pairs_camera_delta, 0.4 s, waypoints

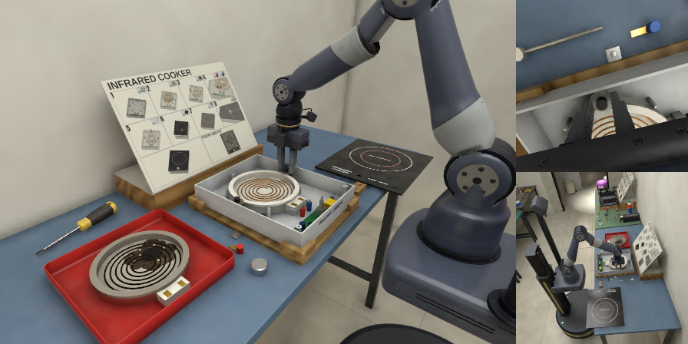R 83 -14 930, 1 89 45, 78 28 -56, 26. Base. Camera 466, 0 -89 -45

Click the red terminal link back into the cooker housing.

position x=-13 y=-24 z=-46 rotation rx=-0.1 ry=+0.0 rz=+0.1 | base forward=+0 left=+0 turn_left=+0.0
